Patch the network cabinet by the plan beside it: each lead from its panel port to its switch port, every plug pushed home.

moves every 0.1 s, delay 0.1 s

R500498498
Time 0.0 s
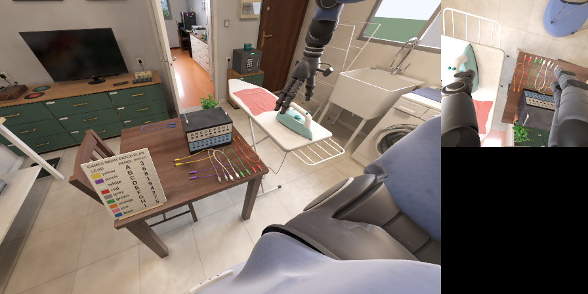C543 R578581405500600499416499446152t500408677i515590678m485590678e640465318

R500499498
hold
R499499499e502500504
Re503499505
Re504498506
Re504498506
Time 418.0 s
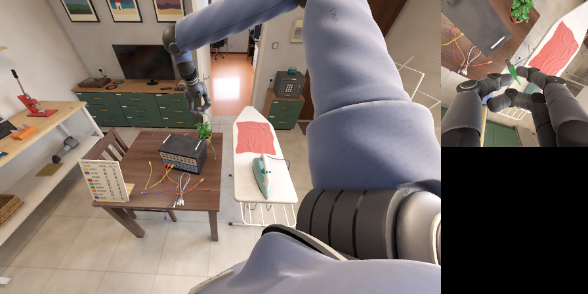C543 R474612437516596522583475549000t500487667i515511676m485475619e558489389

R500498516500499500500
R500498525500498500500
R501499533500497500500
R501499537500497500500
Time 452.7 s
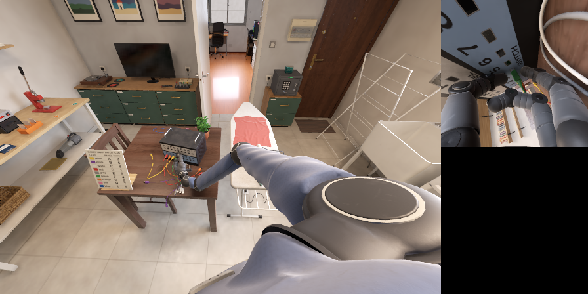C543 R410729457451512586461585466004t500473667i515524676m485475619e526634380

Rt500488499
Rt500490498
Rt500492499i500499500
Rt500496501
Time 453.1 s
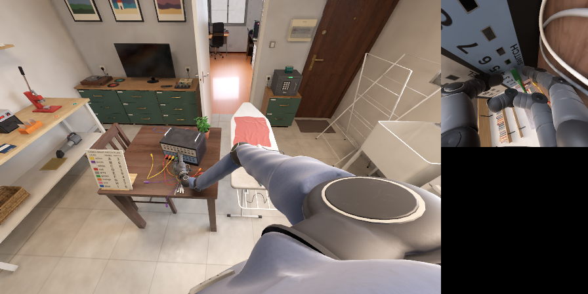C543 R410729457451511586461586466010t500466664i515523677m485475619e526634380

Rt500502503
Rt500506505
Rt500509506
Rt500509505
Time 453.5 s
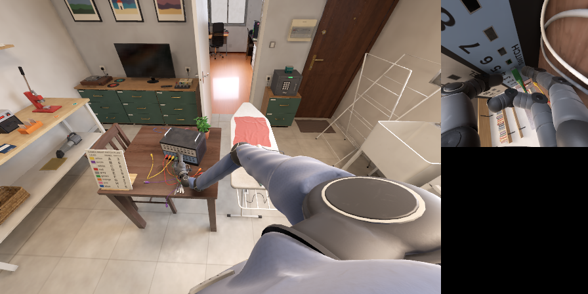C543 R410729457451511587460586467006t500470666i515523677m485475619e526634380

Rt500505504
R506498495500500498500t500497503
R515496486502500496500t500487500
R517493480507498483500t500490498e508482513
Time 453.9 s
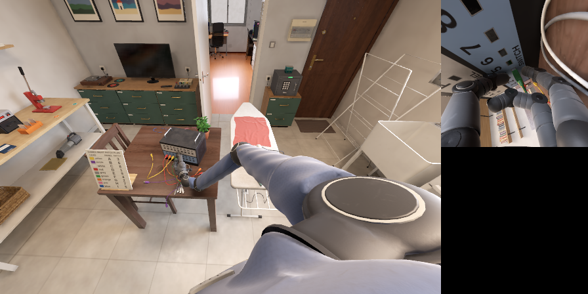C543 R412729456452512587462586467001t500476670i515523677m485475619e528632381

R512492478513496467500t500490498e497470518
R505490479517495457500t500498500i500500501e487463520
R500491478517495454500e480462518
R496490478517494453500t500502501
